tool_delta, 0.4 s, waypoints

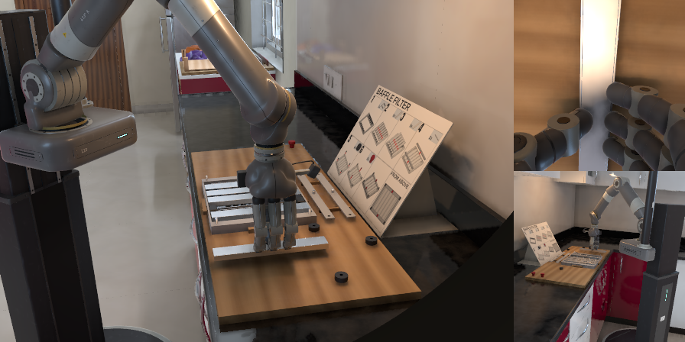R 15 516 965, 0 100 0, 17 0 -99, 10, tips 0 -19 176, 30 15 178, 0 15 178, -30 15 178. Base. Camera 586, -1 36 93, 100 3 0

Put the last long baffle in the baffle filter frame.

R504439457500502500490t500511496i500494498m500494498r500495498 B500500500
